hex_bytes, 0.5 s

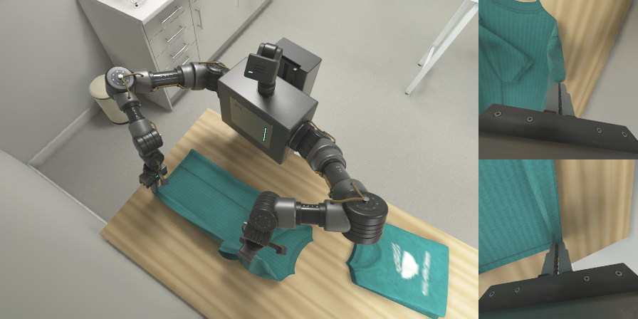R -381 1093 424, -18 94 -28, -54 -33 -77, 4. L 26 956 134, -10 98 -16, -56 -19 -81, 2. Base. Camera 1937, -1 89 46, 100 1 0

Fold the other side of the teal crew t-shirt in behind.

7F579C7F767281C805FFF7F874D76F78E822805F57800800800
